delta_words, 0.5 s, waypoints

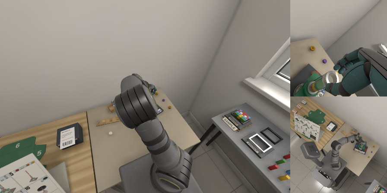R 27 566 531, 1 100 4, 78 -3 62, 32, tips 13 17 105, 18 60 105, 3 62 106. Base. Camera 749, 0 74 67, 100 0 0

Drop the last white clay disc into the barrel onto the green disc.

R left 48 up 8 near 35 ccw 3 close 1t500501500i500500500m500499500 B500500500
